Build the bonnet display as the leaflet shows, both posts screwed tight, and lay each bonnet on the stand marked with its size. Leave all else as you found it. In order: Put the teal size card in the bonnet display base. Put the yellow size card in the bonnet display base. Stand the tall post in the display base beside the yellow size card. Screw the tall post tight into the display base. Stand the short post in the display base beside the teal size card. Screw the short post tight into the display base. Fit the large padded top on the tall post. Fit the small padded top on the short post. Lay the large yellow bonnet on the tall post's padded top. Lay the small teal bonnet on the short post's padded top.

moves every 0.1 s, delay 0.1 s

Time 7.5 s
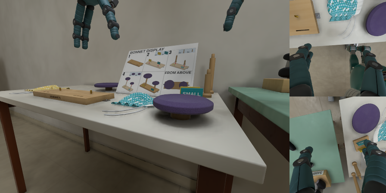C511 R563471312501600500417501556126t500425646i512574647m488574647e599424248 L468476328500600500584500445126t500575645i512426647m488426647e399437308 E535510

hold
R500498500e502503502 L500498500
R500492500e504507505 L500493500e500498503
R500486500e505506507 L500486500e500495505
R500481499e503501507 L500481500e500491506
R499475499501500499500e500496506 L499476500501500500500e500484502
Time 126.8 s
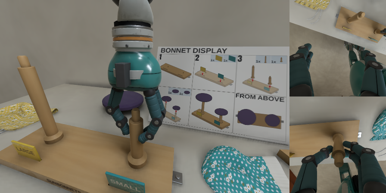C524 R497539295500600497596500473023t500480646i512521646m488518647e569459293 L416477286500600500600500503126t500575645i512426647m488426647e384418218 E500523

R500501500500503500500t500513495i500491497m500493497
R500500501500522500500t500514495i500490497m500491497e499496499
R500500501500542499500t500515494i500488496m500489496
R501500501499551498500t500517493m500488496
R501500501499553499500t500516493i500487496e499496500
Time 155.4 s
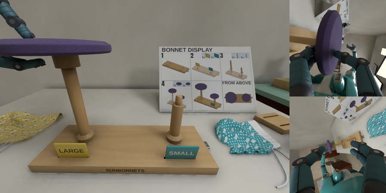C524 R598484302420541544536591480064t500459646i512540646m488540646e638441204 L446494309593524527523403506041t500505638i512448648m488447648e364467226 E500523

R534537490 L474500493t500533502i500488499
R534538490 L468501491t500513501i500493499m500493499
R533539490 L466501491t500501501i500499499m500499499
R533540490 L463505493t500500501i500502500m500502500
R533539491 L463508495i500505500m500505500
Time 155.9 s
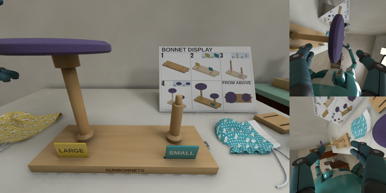C524 R617505297421542544537591479064t500459646i512540646m488540646e640445210 L433495305593523527523403506112t500557645i512428647m488428647e364460220 E500523

R533539491 L468510496499501500500i500506500m500506500
R532540491 L477510497i500506500m500506500
R531540492 L489507499t500499500i500506500m500506500
R531541492 L497503500i500506500m500506500
R528542493500499499500 Lt500500499i500506500m500507500
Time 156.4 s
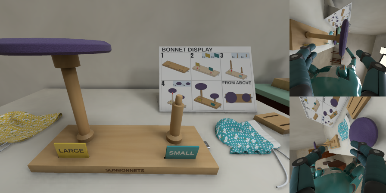C524 R635526292420542543537591479064t500459646i512540646m488540646e641454226 L419499303594524526523403506103t500557646i512437647m488437647e364459218 E500523

R524542495 Lt500501500i500506500
R514535498
R506526500500501500500
R502514500
hold
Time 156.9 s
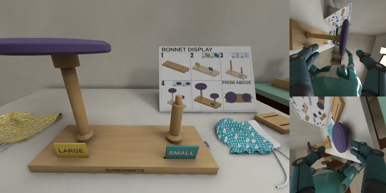C524 R645545290420542543537591480064t500459646i512540646m488540646e639474238 L419499303594524526523403507096t500557645i512444647m488444647e363459218 E500523

R500500501
hold
hold
hold
R493505501
R486510503
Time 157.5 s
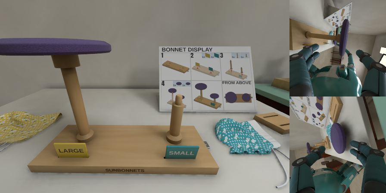C524 R645547290420542543537591479064t500459646i512540646m488540646e639475238 L419499303594524526523403507096t500557645i512444647m488444647e363460218 E500523

R482512504
R482512504
R482509506
R482504509
R482501510
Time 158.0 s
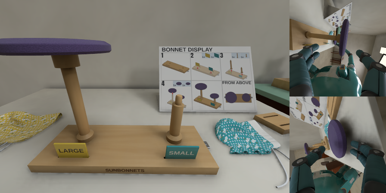C524 R635552293420542543537591480064t500459646i512540646m488540646e639473239 L419499303594524526523403507096t500557645i512444647m488444647e363460218 E500523

R483500510
R484500509
R486500508
R492500505
hold
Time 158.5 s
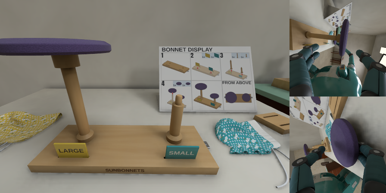C524 R626552298420542543537591480064t500459646i512540646m488540646e639470239 L419499303594524526523403507096t500557645i512444647m488444647e363460218 E500523

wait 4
R500500499
hold
hold
hold
Rt500517500i500487500m500487500
hold
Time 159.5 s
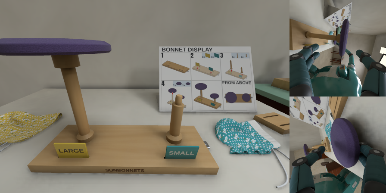C524 R626552298420542543537591480064t500459646i512540646m488540646e639469239 L419499303594524526523403507096t500557645i512444647m488444647e363460218 E500523

Rt500526493i500487500m500487500
Rt500526490i500492500m500492500
Rt500525488
Rt500520488
Rt500520485i500495499m500495499
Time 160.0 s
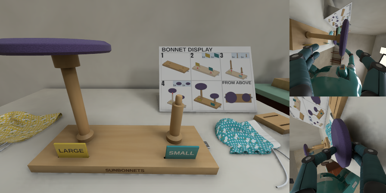C524 R626552298420542543537591480019t500491638i512527647m488528647e639469239 L419499303594524526523403507096t500557645i512444647m488444647e363460218 E500523

Rt500519484i500490498m500489498
Rt500518484i500484496m500483496
Rt500517486i500483496
hold
hold
R500490500
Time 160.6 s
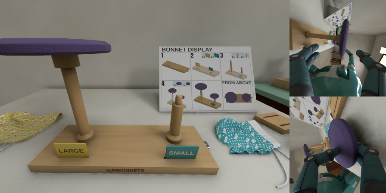C524 R626552298420542543537591480016t500498633i512531647m488531647e639469239 L419499303594524526523403507096t500557645i512444647m488444647e363460218 E500523

R498479500
R490472502500499500500
R479469503500497500500
R466468506500497500500
R457469508500496500500
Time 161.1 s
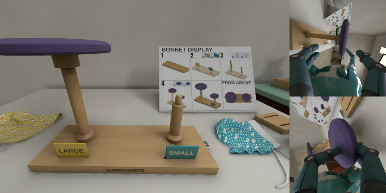C524 R620540298420543541538590480016t500498633i512531647m488531647e640460233 L419499303594524526523403507096t500557645i512444647m488444647e363460218 E500523

R453472508500496501500
R451474508500496501500
R451476509500496500500
R450476509500496500500
R450477509500496500500
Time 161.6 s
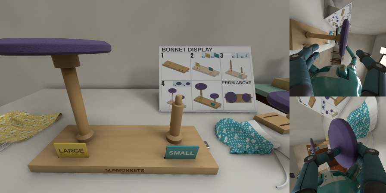C524 R594525303417543536539590483016t500498633i512531647m488531647e640451226 L419499303594524526523403507096t500557645i512444647m488444647e363460218 E500523

R449478509500496501500
R449479509500496501500
R449479509500497500500e496496514
R449479509500497500500e495495519 Le501497501
R448479509500496500500
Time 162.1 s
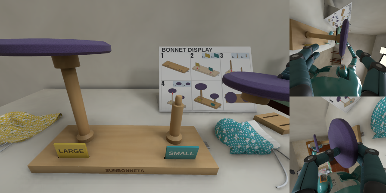C524 R565514307415543530540590486016t500498633i512531647m488531647e639450229 L419499303594524526523403506096t500557645i512444647m488444647e363460218 E500523

R448483509499496500500
R448482509500496501500
R448485509500496501500
R450489509500497500500
R460498507500497500500e485497531
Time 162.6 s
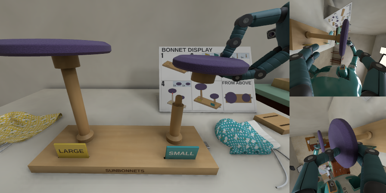C524 R537505311413543523541590488016t500498633i512531647m488531647e634448244 L419499303594524526523403507096t500557645i512444647m488444647e364459218 E500523

R474506504
R488506502
R497502500
hold
hold
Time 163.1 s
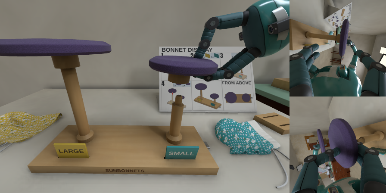C524 R527506312412543521541590489016t500498633i512531647m488531647e629448254 L419499303594524526523403507096t500557645i512444647m488444647e364459218 E500523

hold
R501508499500500499500
R501515497499500497500
R501518497498499497500
R501516498499500498500
R501514499
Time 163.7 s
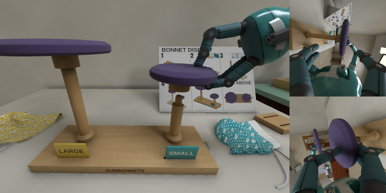C524 R527511311413545520544589488016t500498633i512531647m488531647e628450256 L419499303594524526523403507096t500557645i512444647m488444647e364459218 E500523

R500511499500500499500
R500511500
R500511500
R501511500
R501510500
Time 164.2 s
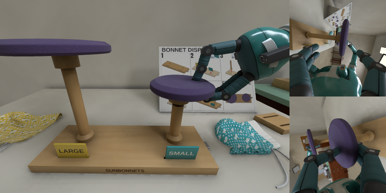C524 R528518311414547520545588488016t500498633i512531647m488531647e628453257 L419499303594524526523403507096t500557645i512444647m488444647e364459218 E500523

R500506500
R500503500
hold
hold
R500504500t500513490i500488497m500487497 L496499503499501504500t500498500i500503500m500503500
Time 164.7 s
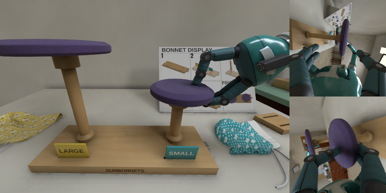C524 R528520311414546520545589488016t500498633i512531647m488531647e628455258 L419499303594524526523403507096t500557645i512444647m488444647e364459218 E500523

Rt500505497i500496499m500496499 L491498506498502508500t500490500i500511500m500511500
R500505500t500499500i500501500m500501500 L486503509497503513500
R502506500t500499500i500502500m500503500 L483510512497503516500t500491500i500511500m500511500
R510505497t500498500i500504500m500504500 L481514513497503517500t500494500i500511500m500511500
R519504495t500498500i500505500m500505500 L480516513496503517500t500495500i500511500m500511500
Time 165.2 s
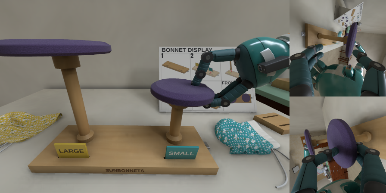C524 R529521311414546520545589488022t500494635i512532647m488532647e628456258 L412502307588544521542410510074t500547646i512457647m488456647e364461221 E500523

R528502493t500478507i500511500m500511500 L481516513496504518500t500494500i500505500m500505500
R533500492t500462509i500517500m500517500 L483516512497504518500t500493500i500505500m500505500
R536497498t500453507i500523499m500523499 L483517511498504518500t500499500i500501500m500501500
R535496505t500473503i500516499m500515499e505493486 L482518511498503518500t500494499i500507499m500507499
R529497509t500486500i500506499m500506499 L482519512497503518500t500497500i500502500m500503500
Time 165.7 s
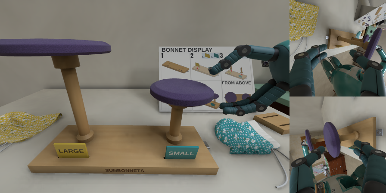C524 R545521309414547521545588488086t500451645i512553647m488554647e634455247 L401511313570571512570429511058t500540646i512465647m488464647e365467231 E500523

R521498510t500496500 L482519512497504518500t500495500i500501500m500502500
R512500507m500499500 L483519512498504518500t500493499i500504499m500505499
L483519511499504518500t500498500i500499500m500499500
L484519510499504518500m500499500
L484520510499503518500
